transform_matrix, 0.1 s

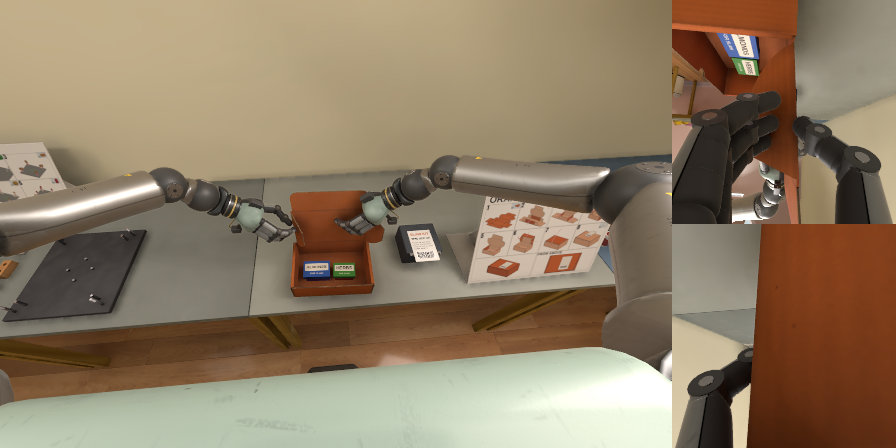R 545 -62 176, 3 76 -65, -100 3 -1, 0, tips 0 -15 144, 23 2 143, 0 0 145, -23 -1 144. L 545 103 175, -1 -77 -64, 100 -2 1, 12, tips 0 17 145, 23 -12 147, 0 -12 147, -23 -18 147. Base. Head -5 54. Camera 129 -6 761, 58 -5 -81, -8 -100 0
right matrix: -0.010 -1.000 0.029 0.545 -0.648 0.029 0.761 -0.062 -0.761 -0.012 -0.648 0.176; gripper: 0.000; thumb: 0.000 -0.015 0.144; index: 0.023 0.002 0.143; middle: 0.000 0.000 0.145; ring: -0.023 -0.001 0.144
left matrix: 0.018 1.000 -0.012 0.545 0.638 -0.021 -0.770 0.103 -0.770 0.006 -0.638 0.175; gripper: 0.012; thumb: 0.000 0.017 0.145; index: 0.023 -0.012 0.147; middle: 0.000 -0.012 0.147; ring: -0.023 -0.018 0.147
base: 0.000 0.000 0.000
head: -0.080 0.948

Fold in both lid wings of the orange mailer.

right matrix: -0.008 -1.000 0.022 0.544 -0.646 0.022 0.763 -0.060 -0.763 -0.008 -0.646 0.176; thumb: 0.000 0.006 0.132; index: 0.023 -0.005 0.140; middle: 0.000 -0.011 0.140; ring: -0.023 -0.010 0.140
left matrix: 0.016 1.000 -0.009 0.548 0.638 -0.017 -0.769 0.102 -0.769 0.007 -0.639 0.176; gripper: 0.004; thumb: 0.000 0.013 0.145; index: 0.023 -0.007 0.147; middle: 0.000 -0.007 0.147; ring: -0.023 -0.012 0.146
